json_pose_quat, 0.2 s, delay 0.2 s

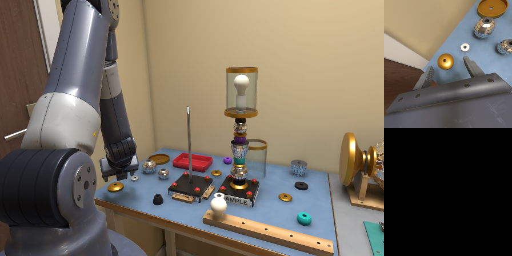R 414 233 69, 43 56 -71, 79 -62 0, 76. Base. Camera -122 -348 458, 84 45 -29, 46 -89 -4
{"arm": {"position": [0.414, 0.233, 0.069], "rotation": [0.168, -0.831, -0.405, -0.343], "gripper": 0.076}, "base": [0.000, 0.000, 0.000]}

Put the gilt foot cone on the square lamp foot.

{"arm": {"position": [0.415, 0.253, 0.067], "rotation": [0.190, -0.800, -0.462, -0.332]}}
